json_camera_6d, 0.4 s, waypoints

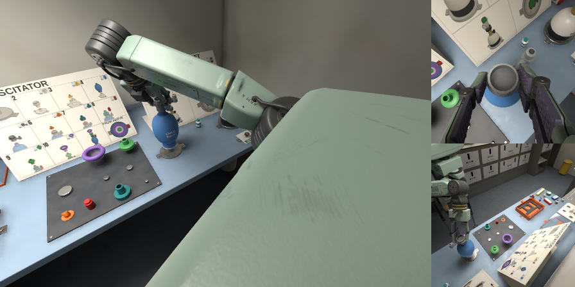R -184 -135 588, 7 21 97, 99 9 -9, 45. Base. Camera 515, 0 -74 -67
{"arm": {"position": [-0.184, -0.135, 0.588], "rotation": [0.108, -0.973, 0.204, 0.992, 0.092, -0.090], "gripper": 0.045}, "base": [0.000, 0.000, 0.000]}

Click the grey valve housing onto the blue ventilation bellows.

{"arm": {"position": [-0.184, -0.124, 0.597], "rotation": [0.109, -0.973, 0.205, 0.992, 0.092, -0.090], "gripper": 0.035}, "base": [0.000, 0.000, 0.000]}
